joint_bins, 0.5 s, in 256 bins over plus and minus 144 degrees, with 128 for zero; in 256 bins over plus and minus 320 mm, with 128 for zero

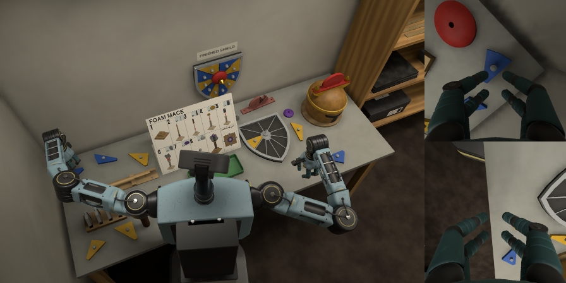R joints 114 119 -105 129 85 -101 -5, 273 -460 135, 0 0 -100, 96 27 0, 22, tips 19 -19 131, 19 19 131, -19 18 131, -19 -19 131. L joints 103 77 -120 59 -78 77 39, 430 620 70, -1 -1 -100, 52 86 -1, 22, tips 19 19 131, 19 -19 131, -19 -19 131, -19 19 131. Torso joints 620. Base. Camera -463 7 1515, 56 -4 -83, -8 -100 0

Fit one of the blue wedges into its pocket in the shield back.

128 128 128 128 128 128 128 51 128 128 128 128 128 128 128 128 128 128 128 128 128 128 127 128 128 127 128 50 128 128 128 128 128 128 128 128 128 128 128 128 128 128 128 128
